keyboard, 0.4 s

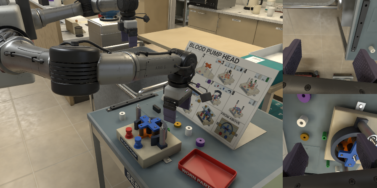R 115 424 652, 1 100 0, -59 0 -80, 88. L -62 313 1098, 0 100 0, 38 0 -92, 94. Base. Camera 563, 0 48 88, 100 1 0

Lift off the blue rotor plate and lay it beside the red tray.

R> a69 r17 w3 e14 z6
